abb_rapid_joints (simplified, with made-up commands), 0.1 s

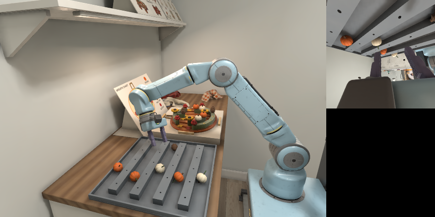R joints -6 35 3 79 -13 103 0, 561 134 962, -36 31 -88, -50 -86 -10, 49. Torso joints 408. Base. Camera 291 802 1363, 30 -89 -34, -95 -31 -4
MoveAbsJ [-5.5,35.3,3.1,79.1,-13.1,103.4,-0.4], v10, fine, tool0;
g_MoveTo 49.2;
Set_torso [407.8];
Set_base [0.0,0.0,0.0];

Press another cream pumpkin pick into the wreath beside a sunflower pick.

MoveAbsJ [-7.8,40.2,7.6,74.4,-19.1,111.2,-8.4], v300, fine, tool0;
Set_base [0.0,-0.2,0.0];
